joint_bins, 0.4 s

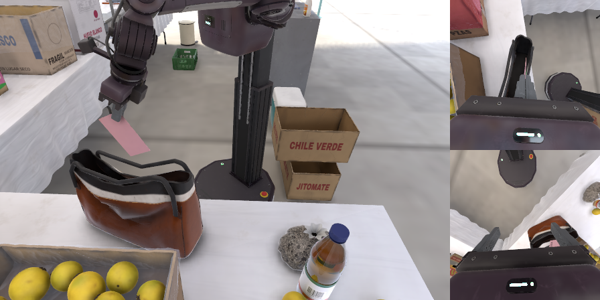R joints 160 -6 -113 79 -81 74 166, 370 73 608, 0 0 -100, 0 100 0, 110. L joints 114 34 -118 57 -66 41 -117, 669 247 404, 19 -41 -89, -85 -52 6, 0. Torso joints 797. Camera 867 828 746, -54 -57 -62, -73 68 1

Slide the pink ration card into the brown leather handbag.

128 127 128 127 128 128 128 255 125 77 87 74 122 163 99 0 128
